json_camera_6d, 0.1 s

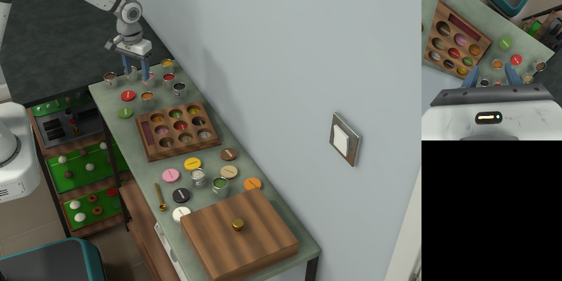R -229 -211 1716, 4 73 68, -85 -33 41, 58. Base. Camera 1186, -4 -73 -68
{"arm": {"position": [-0.229, -0.211, 1.716], "rotation": [-0.523, 0.597, -0.609, -0.851, -0.328, 0.409], "gripper": 0.058}, "base": [0.000, 0.000, 0.000]}

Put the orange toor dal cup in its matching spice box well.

{"arm": {"position": [-0.226, -0.209, 1.761], "rotation": [-0.485, 0.619, -0.618, -0.874, -0.306, 0.379], "gripper": 0.058}, "base": [0.000, 0.000, 0.000]}
